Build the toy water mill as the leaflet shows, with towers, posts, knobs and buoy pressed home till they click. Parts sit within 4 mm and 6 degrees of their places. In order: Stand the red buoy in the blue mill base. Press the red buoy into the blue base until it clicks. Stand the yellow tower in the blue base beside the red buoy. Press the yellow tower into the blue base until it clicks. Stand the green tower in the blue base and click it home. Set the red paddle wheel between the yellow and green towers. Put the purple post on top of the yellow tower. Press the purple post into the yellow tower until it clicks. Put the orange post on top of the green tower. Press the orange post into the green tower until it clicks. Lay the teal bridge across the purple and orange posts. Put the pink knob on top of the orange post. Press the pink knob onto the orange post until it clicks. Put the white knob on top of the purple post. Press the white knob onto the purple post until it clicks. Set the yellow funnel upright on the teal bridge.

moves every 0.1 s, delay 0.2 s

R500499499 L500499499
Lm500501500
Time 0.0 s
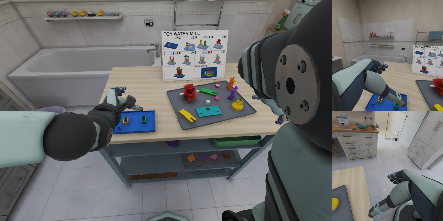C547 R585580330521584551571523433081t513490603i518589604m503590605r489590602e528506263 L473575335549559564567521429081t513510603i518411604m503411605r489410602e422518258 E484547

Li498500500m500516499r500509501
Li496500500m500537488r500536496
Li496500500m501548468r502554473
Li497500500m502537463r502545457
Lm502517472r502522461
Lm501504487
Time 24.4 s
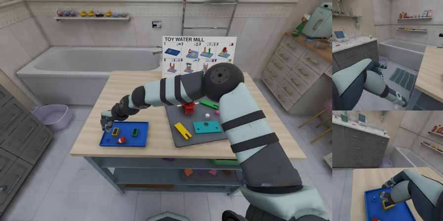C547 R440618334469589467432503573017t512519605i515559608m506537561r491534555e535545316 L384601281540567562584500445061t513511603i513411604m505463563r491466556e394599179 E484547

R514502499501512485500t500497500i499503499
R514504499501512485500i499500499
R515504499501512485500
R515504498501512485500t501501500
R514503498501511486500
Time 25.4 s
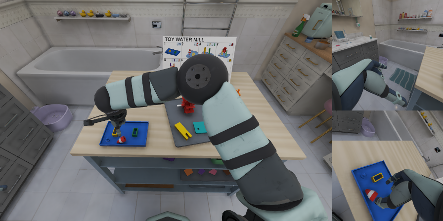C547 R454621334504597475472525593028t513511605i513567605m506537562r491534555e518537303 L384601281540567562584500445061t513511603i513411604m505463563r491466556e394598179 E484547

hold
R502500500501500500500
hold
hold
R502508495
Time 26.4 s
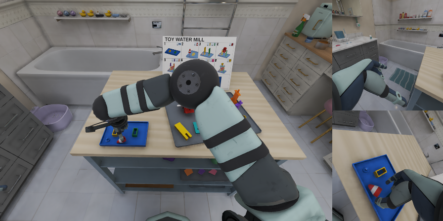C547 R455628331506597475474526593028t513511605i513567605m506537562r491534555e516540304 L384601281540567562584500445061t513511603i513411604m505463563r491466556e394598179 E484547

R502507498
hold
R501500499
hold
Rt500501500i500498500
R501501499t500505500i500495500
hold
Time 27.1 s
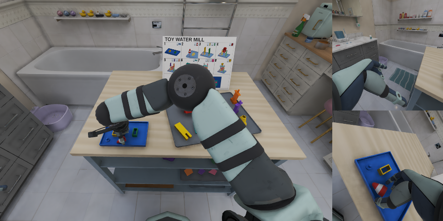C547 R455632331506597475474526593028t513511605i512567605m506537562r491534555e515542305 L384601281540567562584500445061t513511603i513411604m505463563r491466556e394598179 E484547

Rt500505500i500495500
R502501498t500504500i500495500
Rt500504500i500495500
Rt500504500i500495500
Rt500504500i501494500
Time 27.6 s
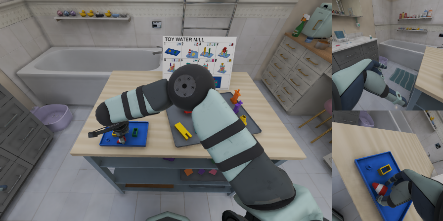C547 R455632331506597475474526593019t513518605i512562605m506537562r491534555e515542305 L384601281540567562584500445061t513511603i513411604m505463563r491466556e394598179 E484547

Rt500504500i501494500
Rt500499500i500494500
R501497500t500498500i500494500
R502487500t500503499i500498499
R504475502501499501500t501510498i501496498m500500499
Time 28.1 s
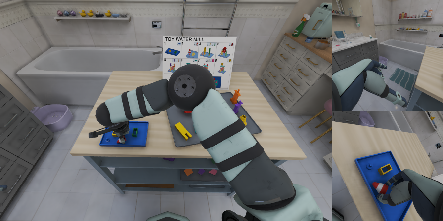C547 R455632331506597475474526593014t513519605i513555606m506537562r491534555e515542305 L384601281540567562584500445061t513511603i513411604m505463563r491466556e394598179 E484547

R515471512502496505500t501512497i501495498m500500497r500500497
R526474522502493508500t500508499i500496499
R536479532503490511500t500505499i501494499m500500497
R540484535503489513500m500500497r500500498
R542492536504488513500t500506499i501493499r500500498
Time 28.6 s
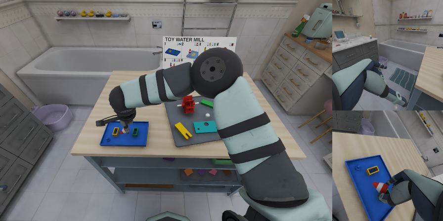C547 R464620339498597478463520591010t513523604i513555605m506537559r491534552e532534309 L384601281541567562584500445061t513511603i513411604m505463563r491466556e394598180 E484547

R541499536504488513500i501493498m500500497r500500498e563516516
R540507536504488513500r500501498
R539513536503488513500t500508498i501492498m500500498
R536516532503489512500m500501498r500501498
R531516527503491510500
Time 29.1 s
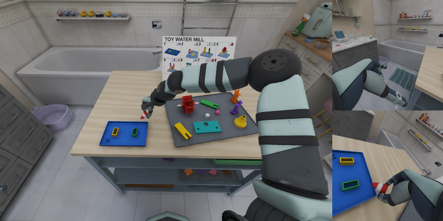C547 R483621359479596481442503581010t513523604i513554605m506537555r491535549e563542316 L384601281540567562584500445061t513511603i513411604m505463563r491466556e394598179 E484547

R524513520503493508500t501508498r500501498
R517509514502495505500i501491498m500500499
R509504507501497503500t501508498
R503501502t501509498
hold
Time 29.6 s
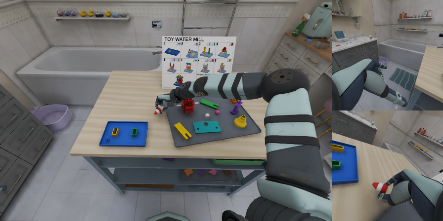C547 R494627369469593482433492574010t513523604i513554605m506538553r491536547e574552318 L383601280540567562584500445061t513511603i513411604m505463563r491466556e394599179 E484547

hold
R501499499i502490497
hold
R501500499t501510498
R501503499499501501500
R500506499498502502500t501511497
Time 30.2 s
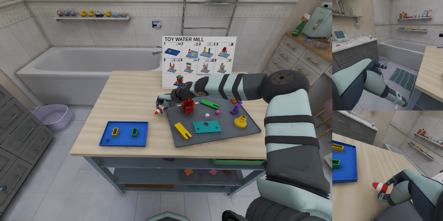C547 R494627369469593482433492574010t513523604i513554605m506538553r491536547e574552318 L383601281540567562584500445061t513511603i513411604m505463563r491466556e394599179 E484547

R501506499497502503500i501490497
R501506499498502503500
R501506499498502502500
R501506499498501502500
R501506499498501502500
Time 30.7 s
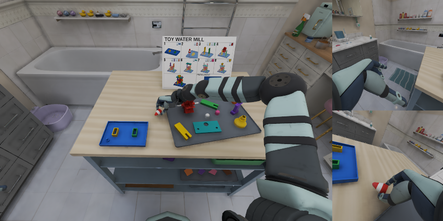C547 R494630369465591480436492576010t513523604i513554605m506538553r491536547e574555319 L383601281540567562584500445061t513511603i513411604m505463563r491466556e394598179 E484547

R501506500498502503500
R500506500498502503500
R501506499498501503500
R501505499498501502500
R501504499498501502500
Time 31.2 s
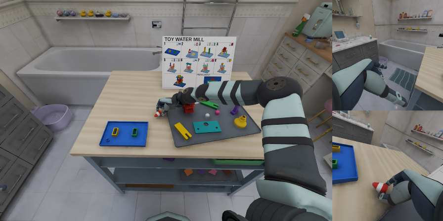C547 R493633369461589477438493578010t513523604i513554605m506538553r491536547e575559319 L383601281540567562584500445061t513511603i513411604m505463563r491466556e394598179 E484547

R500502499499501501500
hold
hold
Rt501508498i501492498
Rt500503499i500497499
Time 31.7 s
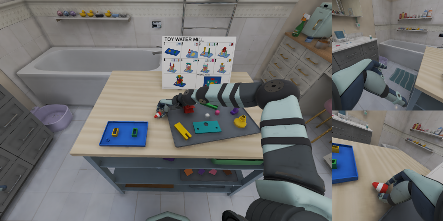C547 R493635369459588476439493579010t513524604i513554605m506538553r491536547e575560320 L383601281540567562584500445061t513511603i513411604m505463563r491466556e394599179 E484547

Rt500499500i500501500
hold
Rt500499500
Rt500498500i501500500
Rt500496500i500502500
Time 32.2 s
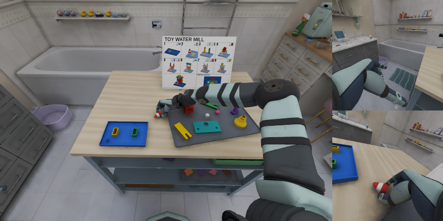C547 R493635369459588476439493579012t513523604i513557605m506538553r491536547e575560320 L383601281540567562584500445061t513511603i513411604m505463563r491466556e394598179 E484547

Rt500491501i500507500m500499503r500499502
Rt500486500i500511499m500500505r500498505
Rt499486500i500508500r501498506
Rt498487500m499500505r500499505
Rt498491500m499500504r500500504
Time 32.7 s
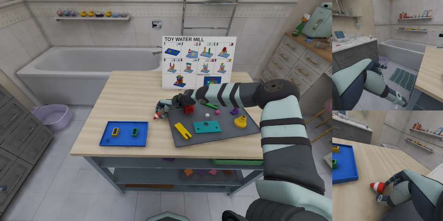C547 R493635369459588476439493579026t514513604i513566605m506537557r491534551e575560320 L383601281540567562584500445061t513511603i513411604m505463563r491466556e394599179 E484547

Rm500499504
Rt498496500
R502499499t497498500
R505489501t497499500
R508478503t497500500
R509469504t500504500
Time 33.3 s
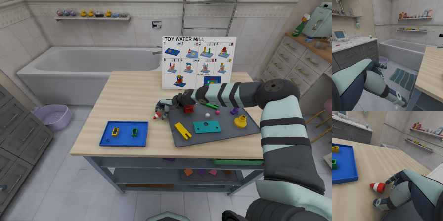C547 R494634369459588475439494579033t513506604i513567606m506536562r491534555e576559319 L383601281540567562584500445061t513511603i513411604m505463563r491466556e394599179 E484547

R510467504t501505500
R508472503t502505500
R506479502t501503500
R504489501
Re502502500
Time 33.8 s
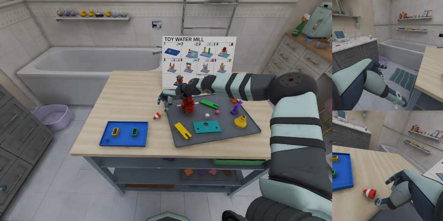C547 R497620371459588476439493579028t512511604i513567606m506536562r491534555e579552316 L383601281540567562584500445061t513511603i513411604m505463563r491466556e394599179 E484547

hold
hold
R506496496500504501500 L510501507499501500500t500498500i500501500
R512494493499509503500 L521503515498502500500t500495501i500504501
R519491490499513505500 L531505524498503500500t500492501i500508501
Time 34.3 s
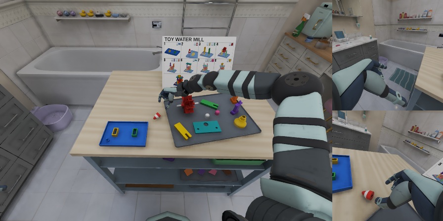C547 R498618371459588476440493579027t512512604i513567606m506536562r491534555e581552315 L384601281541567562584500445061t513511603i513411604m505463563r491466556e393598180 E484547

R524491489498516506500 L537506529498504499500t500490501i500510501
R525489488498517506500 L541508532497505499500t500489500i500511500
R525489487498518506500 L542509533496505499500t500489500i500510500
R525488487498518506500 L542508534496504499500t500489500i500506500
R525489487498518506500 L542508534497504499500t500494500i500506500
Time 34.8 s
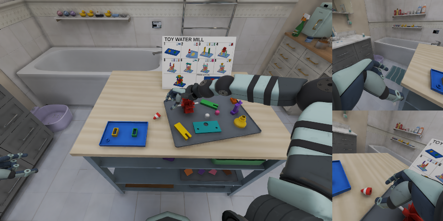C547 R508613367446583486463491593027t512512604i513567606m506536562r491534555e596552306 L401605295545570556580496440041t513498605i513424605m505463563r491466556e382584193 E484547

R525489487498518506500 L542508534497505499500t500495500i500506500
R525489487497519506500 L542508534497505499500t501477496i501525496m500500498r500500498
R525489487497519506500 L542508533497505500500t500499500i500502500m500500499r500500499
R525489487498518506500 L542508533497505500500
R524489487498518506500 L542508534497504499500m500500501r500500501
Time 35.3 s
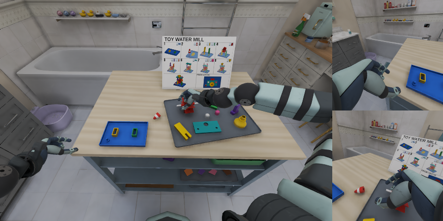C547 R521607361435576503497494600027t512512604i513567606m506536562r491534555e610556294 L423610314551572547574491434015t513480604i513442604m505463562r491466555e378561224 E484547

R524489487498518506500 L542508534497504499500e523483562
R522490487498517505500 L542508534497505499500
R519490488498515505500 L541508534497505499500
R514492490499511504500 L541508534497505499500i499500500
R510494493499508502500 L541508534497505499500
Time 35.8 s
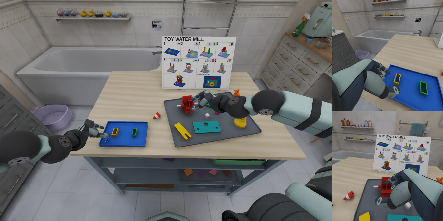C547 R533602355431569522529499596027t512512604i513567606m506536562r491534555e617562285 L444614332555574538568486428028t513488604i513433605m505463562r491466556e390551256 E484547

R505496496499504501500 L541508533497504499500
L541508533497504499500
L541508534497505500500e539509535
L540508533497505500500e540512532
L537507530497504499500
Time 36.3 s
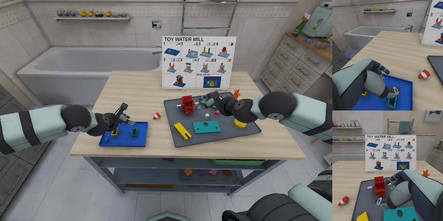C547 R536600353431567528539501592027t512512604i513567606m506536562r491534555e618563283 L466619350559575529562480424028t513489604i512433605m505463562r491466556e410552277 E484547

L533506526498503499500
L525504520499503499500
L517503514499502499500
R499499498 L507501507
L502500501500500500500
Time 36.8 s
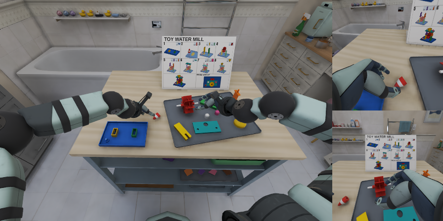C547 R536600353431567528539501592027t512512604i513567606m506536562r491534555e617563283 L483623364562576521556476421028t513489604i512433605m505463562r491466556e425557287 E484547

hold
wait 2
L499499499
L498499499
R498499498 L497499499
hold
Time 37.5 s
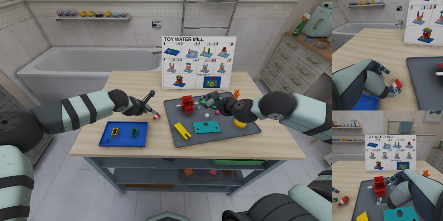C547 R536600353431567528539501592027t512512604i513567606m506536562r491534555e617563283 L485623366562576520556475421028t513489604i512433605m505463562r491466556e427557287 E484547

hold
hold
L504507500500501500500
L508516501
L509519501
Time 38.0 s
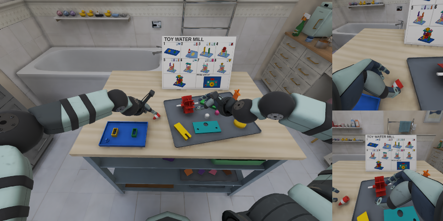C547 R536600353431567528539501592027t512512604i513567606m506536562r491534555e617562283 L484623366562576520556475421028t513489604i512433605m505463562r491466556e427557287 E484547

L507517501500500499500
L506514501
L505511500
L502506500
L501503498
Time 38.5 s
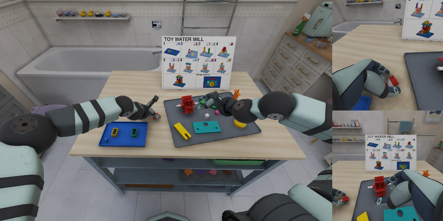C547 R536600353431567528539501592027t512512604i513567606m506536562r491534555e617562283 L489632367563575519555475421028t513489604i512433605m505463562r491466556e431563290 E484547

Li500498500
hold
L501502498499501500500t500498500i500501501
L501501498t500495500i500504501
L501500498t500495500
L501500498t500495500i500505500
